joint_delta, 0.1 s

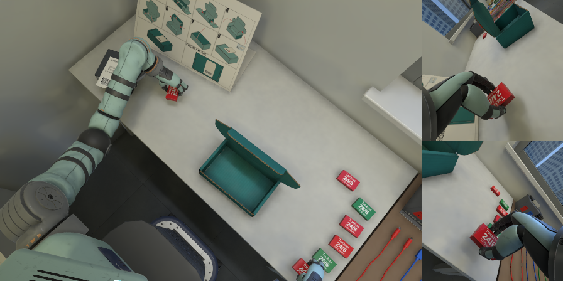R joints -2 32 1 132 52 -100 53, 385 -312 67, 0 0 -100, 100 -5 0, 33, tips 13 16 105, 17 61 105, 3 61 105. L joints 34 27 22 74 93 -122 -26, 524 364 66, 0 0 -100, -50 87 0, 33, tips 13 -17 104, 18 -62 106, 3 -62 105. Torso joints 255. Base. Camera 262 -49 1058, 21 19 -96, 69 -73 1

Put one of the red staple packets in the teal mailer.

R514495490506503476516485t501515497i500490498m500494498 L500500500499500500499486t501487498i500509498m500505499 B500500500
